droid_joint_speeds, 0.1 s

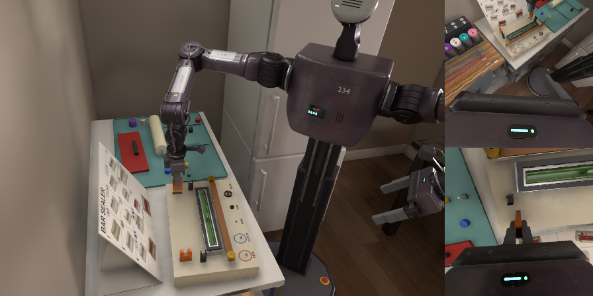R joints 88 86 -108 108 -71 -6 -17, 368 -426 993, 0 1 -100, 78 62 1, 11. L joints 138 66 -126 102 -63 54 49, 469 217 1288, -2 -67 -74, -100 3 0, 110. Torso joints 878. Base. Camera 1181 124 1830, -75 -35 -57, -46 89 6

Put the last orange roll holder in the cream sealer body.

[-0.03, -0.02, -0.02, -0.02, 0.05, -0.01, -0.01, 0.94, 0.00, 0.00, 0.00, 0.00, 0.00, 0.00, 0.00, 0.00, 0.000, 0.000, 0.000, 0.00]
